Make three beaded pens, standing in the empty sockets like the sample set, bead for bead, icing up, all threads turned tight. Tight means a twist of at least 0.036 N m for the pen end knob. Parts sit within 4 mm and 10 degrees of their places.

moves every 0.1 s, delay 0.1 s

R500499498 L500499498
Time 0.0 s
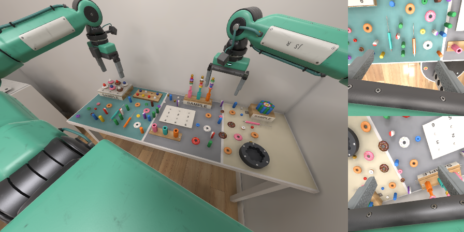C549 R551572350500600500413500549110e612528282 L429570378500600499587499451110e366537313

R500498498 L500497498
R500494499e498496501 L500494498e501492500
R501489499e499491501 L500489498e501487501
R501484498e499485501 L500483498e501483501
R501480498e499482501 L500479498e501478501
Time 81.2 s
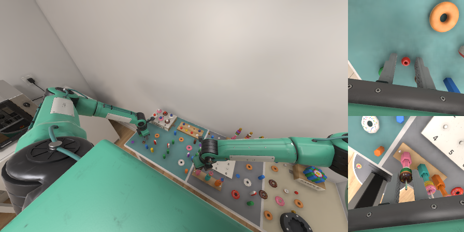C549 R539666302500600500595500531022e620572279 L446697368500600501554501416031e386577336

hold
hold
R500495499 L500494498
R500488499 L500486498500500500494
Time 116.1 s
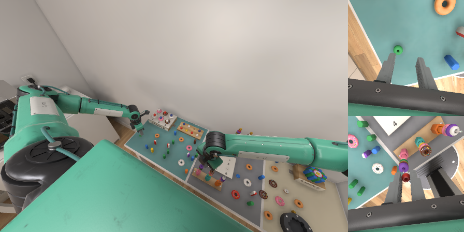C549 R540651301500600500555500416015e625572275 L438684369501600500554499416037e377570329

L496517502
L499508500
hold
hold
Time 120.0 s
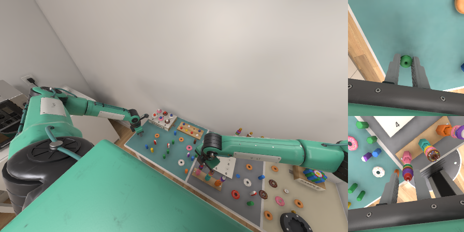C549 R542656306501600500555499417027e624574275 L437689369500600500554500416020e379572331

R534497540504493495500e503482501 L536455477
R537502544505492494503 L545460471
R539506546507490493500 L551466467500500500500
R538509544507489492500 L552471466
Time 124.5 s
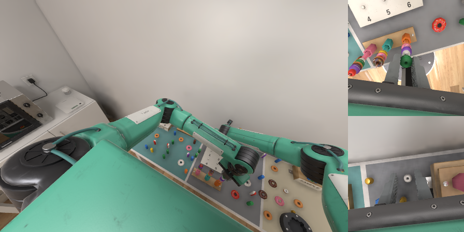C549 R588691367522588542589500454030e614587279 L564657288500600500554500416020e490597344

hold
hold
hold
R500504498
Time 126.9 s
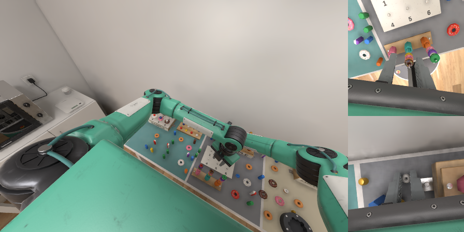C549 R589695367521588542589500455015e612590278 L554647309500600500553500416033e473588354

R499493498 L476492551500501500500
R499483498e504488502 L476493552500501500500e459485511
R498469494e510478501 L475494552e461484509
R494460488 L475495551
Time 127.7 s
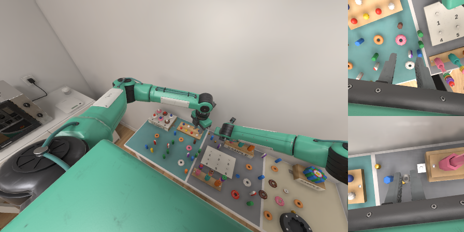C549 R584674357521588542589501455015e622577275 L535644349500600499552499414033e444580359

R478471458 L480501543
R477474455 L483502535
R477478453e508491493 L489502524
R477481452e505490496 L493502515
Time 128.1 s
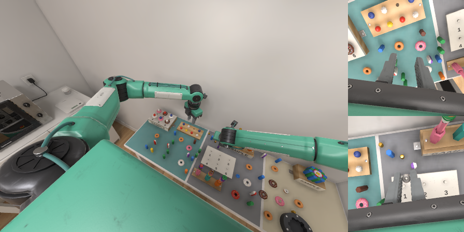C549 R574661338521588542589501455015e630568270 L527645368501600500551499414033e434578359

R476483452 L497501506
R475486451
R475487451e499503500
R475489451e495503504
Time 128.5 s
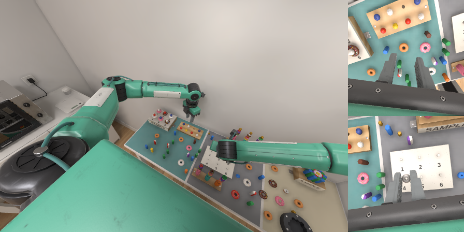C549 R565655321521588542589501455015e632566269 L526645370501600500551500414033e434578359

R475491452e493506506 Le503497501
R476493454e492511506
R479496459e490512507
R483498467
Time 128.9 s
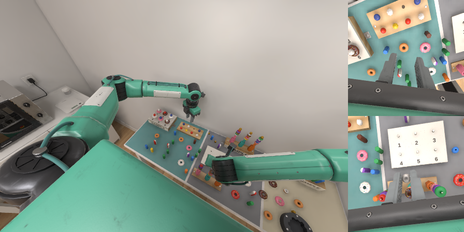C549 R555651302521588542589501455015e630569271 L526645370500600500551500414033e434577359

R488500476
R492501484
R497501492
hold
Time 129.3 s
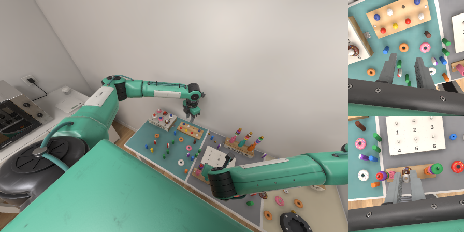C549 R551652293521588542589500455015e626574273 L526645370500600500551500414033e434577359

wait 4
R500500498 L501499499
hold
hold
hold
R501500500 L500499498
R502501502
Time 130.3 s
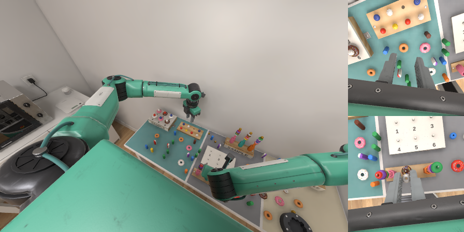C549 R551652293521588542589500455015e626574273 L527645370500600500551500414033e434577359

R502501504
R502501504
R502501504500500499500
R503501504
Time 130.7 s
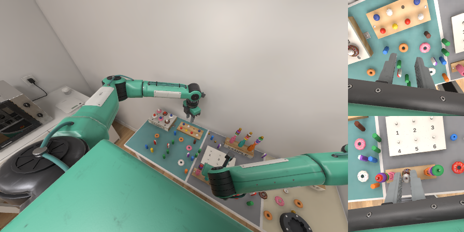C549 R551653295521588542589500455015e627574272 L527645369500600500551500414033e434577359

R502502503
R501504501e502498500
R500505499
R500505498
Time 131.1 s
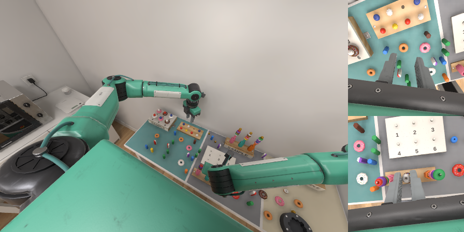C549 R552654297522588542589499455015e626574273 L527645369500600500551500414033e434577359

R499505498
R500503499
R500501499
hold
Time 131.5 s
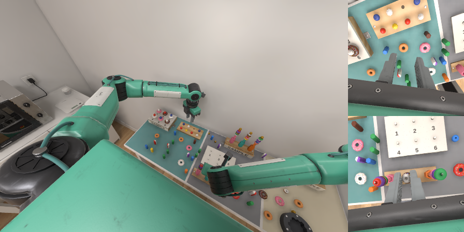C549 R552656296522588542589499455015e626575273 L527645369500600500551500414033e434577359

hold
hold
Re506510492
Re509523484
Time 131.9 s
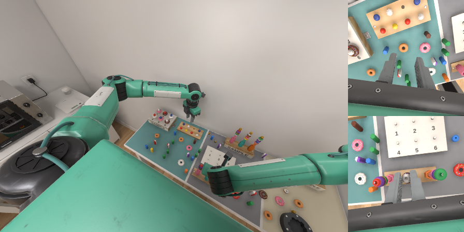C549 R552656296522588542589499455015e627576272 L527645369501600500551500414033e434577359

R500499499e510531479
Re508532478
Re506530479
hold
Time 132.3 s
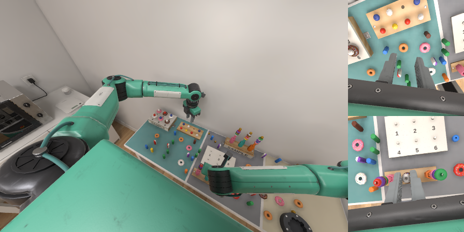C549 R552656296522588542589499455015e630589263 L527645370500600500551500414033e434577359

R500500499
R500499499500500500500
hold
hold
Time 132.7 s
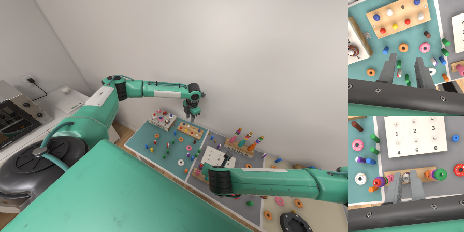C549 R552656296522588542589499455015e630591262 L527645370500600500551500414033e434577359

R500504498
R500508497500500501500
R500508497
R500504498501500500512
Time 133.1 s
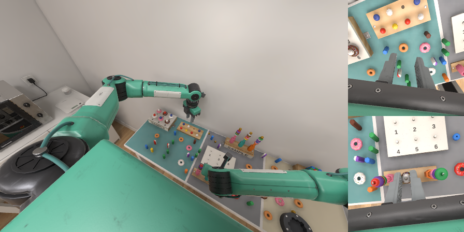C549 R552658296521588541589500455015e630592262 L527645370500600500551500414033e434577359

hold
R499500499500500500500
hold
R500498498 L501499499
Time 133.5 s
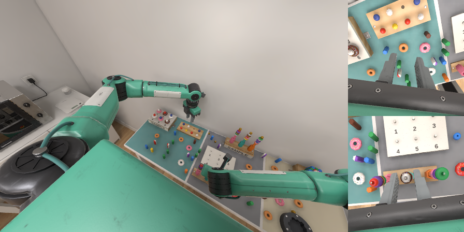C549 R552659296521588542589500455027e630592261 L527645370500600500551500414033e434577359

R501491498 L509498497500498500500
R505484497 L519498494500496500500
R519480492499500501500 L534503491500489500500
R534482486498500501500 L545510488500480500497
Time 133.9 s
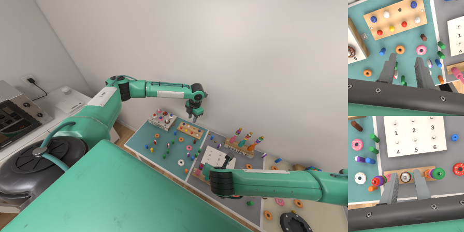C549 R554655295521588542589500455027e631591261 L532645368501600500555500416033e438577359

R546487482497500502500e540471455 L554517486500471500500
R552494480496500502500e541469445 L557522485500466500500
R553499479494500503500e537471437 L553526486500463500500
R552503478494500503500e531474433 L548530487500462500500
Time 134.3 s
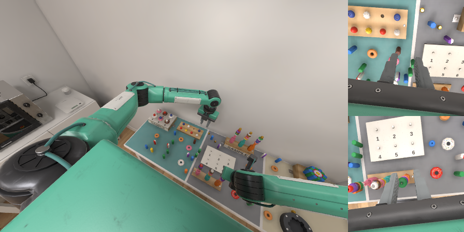C549 R575651287518592536589500455027e649577238 L556655363500600499588500452030e464586356

R552506479494500503500e524476433 L543536489501462499500
R552508479493500503500e517478436 L540542490501462499500
R551509479493500503500e511480441 L534548492500464499500
R551510479493500503500e506482446 L527551494500467499500
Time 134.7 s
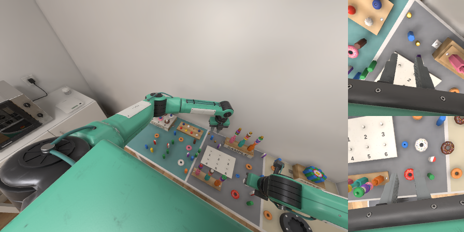C549 R594654280514595528589500455027e656570217 L572669359499600500600501498030e478594350

R551512480492500503500 L517549496500475499500
R549514480492501504500 L508541498501483499500
R549516480493501504500 L502530499
R548517480493500503500 L499519500501497500500
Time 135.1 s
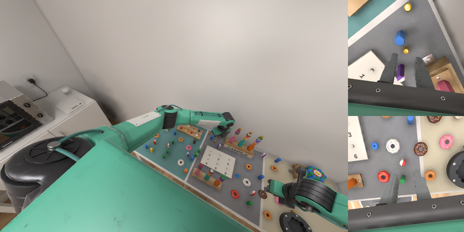C549 R615660272508598518589501454027e657564196 L578688358500600500595500530030e490604340

R548519480493500503500e498494481 L499509501
R548521481493500503500
R547523482494500502500
R544527482494500502500
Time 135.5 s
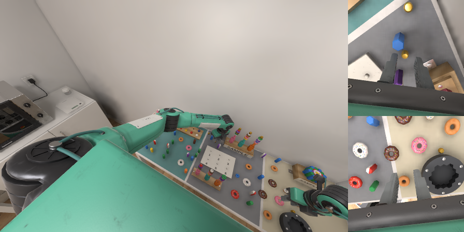C549 R636668264503600508589501454027e656562186 L579692358499600500595500531030e493606337

R541531483495500502500
R536534485496500502500
R527533488497500501500
R518531493498500500500e502509519
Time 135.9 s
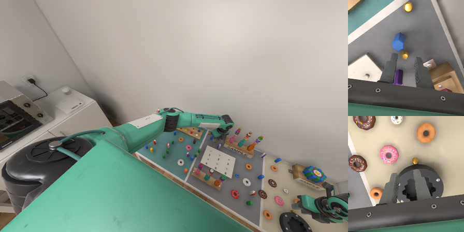C549 R654684257500600501589501454027e656566187 L579692358500600500595500531030e492606338

R509523497
R503516499
R499507498
hold
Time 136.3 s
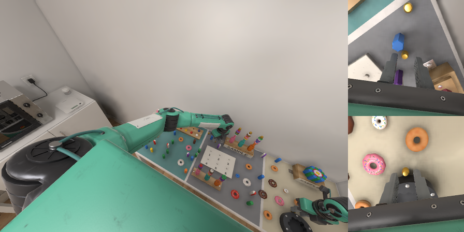C549 R656691256500600500589500454027e656568191 L579692358500600500595500531030e492606337

hold
hold
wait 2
R498498501 L497499500e502497500
hold
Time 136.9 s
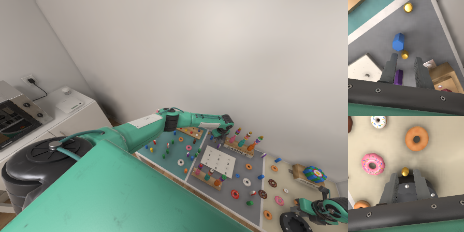C549 R656691256500600500589500454027e656568192 L578692358500600500595500531030e492606338

R498498501
hold
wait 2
L498503500500500499500
L498508500
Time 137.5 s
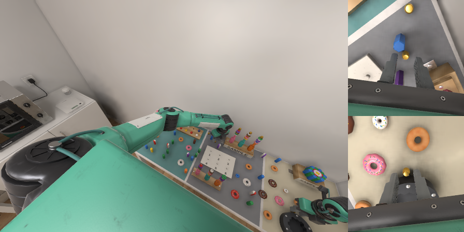C549 R656691256500600500589500454027e656568192 L578692358499600500595500531030e492605338

L498511499
L499509498
L498506499
L498503500
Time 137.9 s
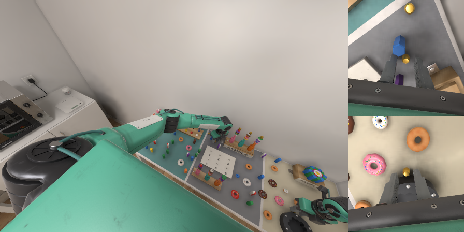C549 R656691256500600500589500454027e657568192 L578696358500600500595500531030e493607336

hold
hold
L499499500500500500478
hold
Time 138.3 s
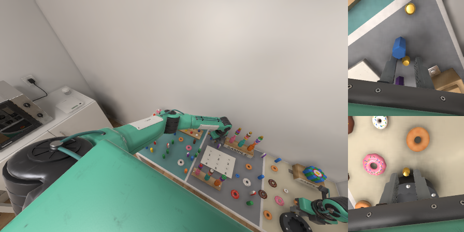C549 R656691256500600500589500454027e657568192 L578697358500600500595500531030e493608336

hold
hold
L498497499
L498490499500500499494
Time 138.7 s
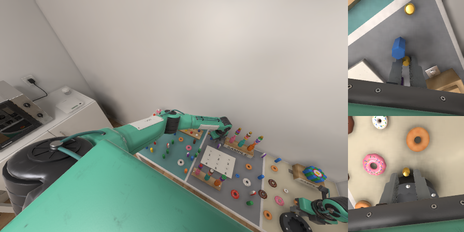C549 R656691256500600500589500454027e656568192 L578697358500600500595500531013e493608336

L498482499
L497470496500499500500
L495461490500498500500e488485516
L490456483500497500500e483484519
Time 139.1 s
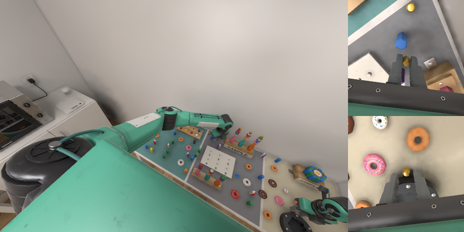C549 R656691256500600500589500454027e656568192 L578688357501600500595499532013e490606339

L487455476499496500500e480486517
L484458468499495500500e480490514
L481462463500494500500e481492512
L479468459500494501500
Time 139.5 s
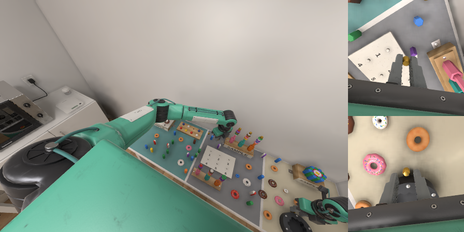C549 R656691256500600500589500454027e657568192 L572669345501600501592499538013e478599348

L479471457499494501500
L478475455499494500500
L477479454499494500500e490502502
L476482453500494500500e493503500
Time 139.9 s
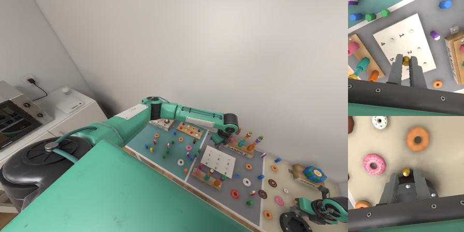C549 R656691256500600500589500454027e657568192 L564659329501600500589499545013e473599350

L476485452500494501500e496505498
L477488452499495501500e498508497
L478491454499496500500e501509495
L481493459500497500500e501509495
